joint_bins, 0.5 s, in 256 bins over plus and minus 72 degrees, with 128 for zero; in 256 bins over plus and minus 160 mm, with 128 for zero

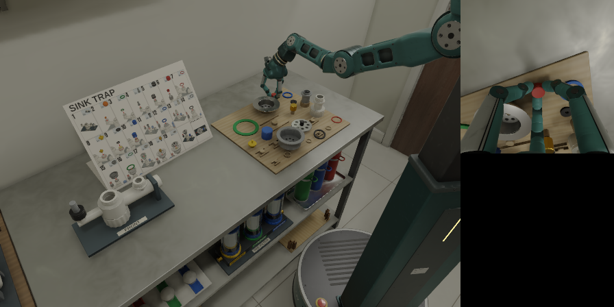R joints -26 49 40 32 -65 125, 586 307 26, 0 -1 -100, -28 -96 1, 18, tips 0 -16 152, 16 9 152, -15 9 152. Torso joints 654. Base. Camera -589 584 783, 73 -5 -68, -9 -100 -2

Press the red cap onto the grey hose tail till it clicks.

128 129 154 124 105 142 5 128 128 128 128 128 128 128 128 128 128 128 128 128
